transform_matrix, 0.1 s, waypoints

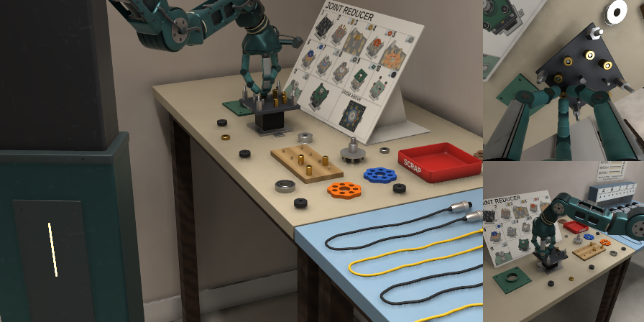R 558 -295 944, 0 -1 -100, -75 67 0, 12, tips 0 -14 152, 12 7 153, -12 7 153. Base. Camera -1222 -441 1477, 92 11 -38, 10 -99 -3
matrix: -0.665 -0.746 0.001 0.558 -0.746 0.665 -0.006 -0.295 0.004 -0.005 -1.000 0.944; gripper: 0.012; thumb: 0.000 -0.014 0.152; index: 0.012 0.007 0.153; middle: -0.012 0.007 0.153
base: 0.000 0.000 0.000

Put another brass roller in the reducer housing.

matrix: -0.666 -0.746 -0.004 0.558 -0.746 0.666 0.000 -0.295 0.003 0.003 -1.000 0.959; gripper: 0.019; thumb: 0.000 -0.018 0.152; index: 0.017 0.009 0.153; middle: -0.016 0.009 0.153
